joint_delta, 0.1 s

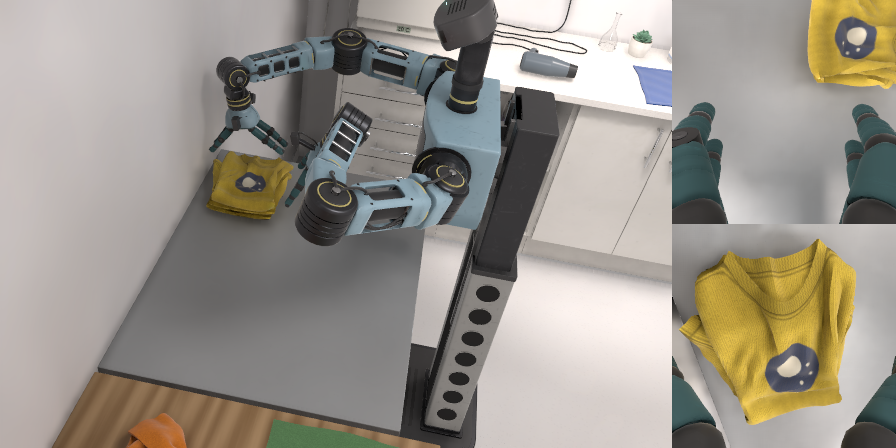R joints 95 14 -102 54 -73 93 41, 554 -109 123, -20 0 -98, -98 4 20, 112, tips 19 -95 113, 19 94 113, -19 95 113, -19 -94 113. L joints 105 48 -91 143 -101 86 7, 369 100 201, 42 -8 -90, 1 -100 9, 112, tips 18 66 131, 19 -66 131, -19 -66 131, -19 66 131. Torso joints 711. Base. Camera 159 1342 1152, 8 -76 -64, -98 -18 10

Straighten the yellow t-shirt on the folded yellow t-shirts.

R491506499504487485431500t500500500i500500500m500499500r500500500 Li500500500m500500500r500500500 B500500500
